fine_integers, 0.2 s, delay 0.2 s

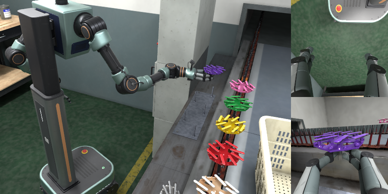R 584 -621 1043, 53 -85 0, -85 -53 0, 8, tips 0 -12 145, 12 13 146, -12 13 146. L 99 302 619, 10 7 -99, -99 3 -10, 126, tips 0 75 146, 12 -74 147, -12 -74 147. Base. Camera -669 -1292 1714, 62 59 -52, 70 -72 3
58361,-62076,104306,16045,-8912,16100,769,0,-1176,14496,1152,1297,14595,-1151,1310,14631,9936,30171,61900,-21053,21639,-246,12610,0,7483,14559,1152,-7364,14673,-1152,-7365,14673,0,0,0

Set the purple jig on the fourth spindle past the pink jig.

58640,-69806,110794,15767,-9131,15843,0,0,127,13876,1152,229,14145,-1151,285,14235,9922,30173,61906,-21056,21642,-255,12610,0,7483,14559,1152,-7365,14673,-1152,-7365,14673,1,0,-1
